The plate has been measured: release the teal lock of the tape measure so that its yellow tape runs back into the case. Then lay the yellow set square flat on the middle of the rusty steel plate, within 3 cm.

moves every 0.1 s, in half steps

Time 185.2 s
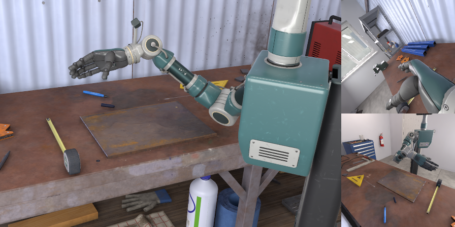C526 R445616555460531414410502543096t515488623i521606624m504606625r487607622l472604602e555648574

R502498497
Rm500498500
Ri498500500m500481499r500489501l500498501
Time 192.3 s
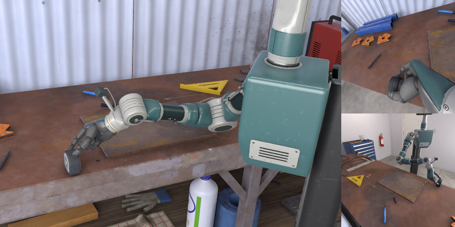C526 R438668527441561447456531585034t518512624i515580625m507544564r490540558l478540552e549652568

Rt499494500i500506500m500500502r500500501l501500501
Rt498492500i500507500m500500506r500500503l500500503
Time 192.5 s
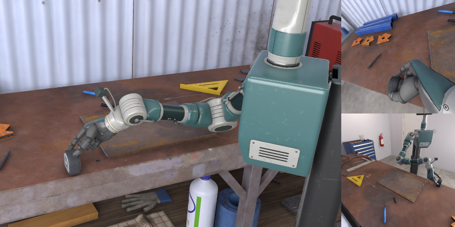C526 R438668527441561447456530585039t517509624i515583625m507544565r490540558l479540553e549652568

Rt498494500m500500506r500499504
Rt499498500m500500506l500499502
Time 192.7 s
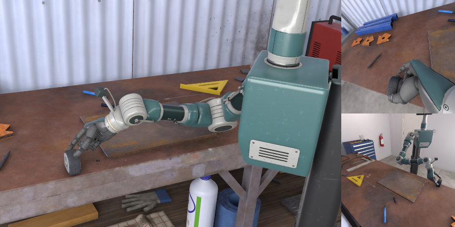C526 R438668527441561447456530585045t516505624i515587625m507543570r490540561l478540555e549652568

R500496496m499500505r500500502l500500502
R500478496r500500502
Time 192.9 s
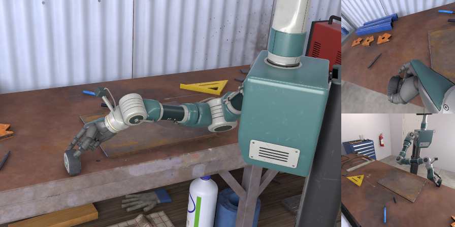C526 R438668527441561447456530585045t516505624i515587625m506543573r490540562l478540556e549652568

R501456498r500500502l500500502
R502428501m500500501r500500502
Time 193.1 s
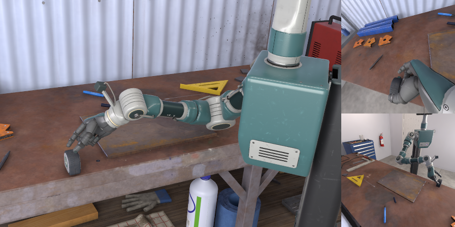C526 R438662527441561448456530585044t516505624i515587625m506543574r490539564l478540557e548650568

R508414507504502498500i500501500r500500502l500500502
R527426534512508491500
